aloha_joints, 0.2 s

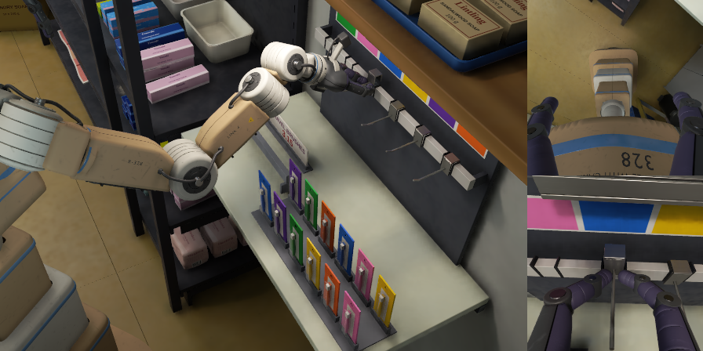R joints 41 32 14 77 -11 -67 113, 589 -647 293, 69 -50 -53, -58 -81 0, 6, tips 0 -11 146, 0 11 147. L joints 161 -15 -120 82 -35 73 -63, 284 -26 437, 0 0 -100, 0 -100 0, 126, tips 0 75 146, 0 -74 147. Torso joints 606. Base. Camera -442 -917 1124, 61 30 -73, 45 -89 1
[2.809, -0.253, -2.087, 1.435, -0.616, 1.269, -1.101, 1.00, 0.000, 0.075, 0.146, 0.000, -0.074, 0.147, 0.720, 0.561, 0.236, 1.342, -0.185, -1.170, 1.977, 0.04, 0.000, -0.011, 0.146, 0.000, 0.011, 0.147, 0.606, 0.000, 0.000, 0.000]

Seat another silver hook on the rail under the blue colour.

[2.809, -0.253, -2.087, 1.434, -0.616, 1.270, -1.101, 1.00, 0.000, 0.075, 0.146, 0.000, -0.074, 0.147, 0.713, 0.561, 0.229, 1.326, -0.175, -1.148, 1.977, 0.00, 0.000, 0.010, 0.134, 0.000, -0.020, 0.128, 0.606, 0.000, 0.000, 0.000]
